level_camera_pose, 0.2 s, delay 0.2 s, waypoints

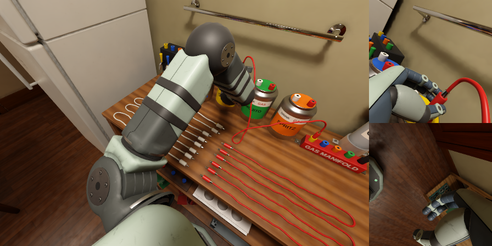R 310 331 -379, -81 53 24, 26 70 -66, 26, tips 13 20 104, 20 58 105, 5 59 105, -8 34 56. L 237 348 601, 78 11 62, 62 4 -78, 10, tips 11 -24 105, 21 -46 106, 5 -47 105, -8 -36 47. Base. Head 52 50. Camera 583, 0 77 64, 100 0 0
R577583155419553524526570434026t500500500i500500500m500500500r500500500 L559587400578511562562504422010t500500500i500500500m500500500r500500500 B500500500 E500500

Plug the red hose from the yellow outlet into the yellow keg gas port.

R577583155419554524526569433026r500500501 L559588400577511562562503422000t503476491i497511495m500512493r500501500 B500499500
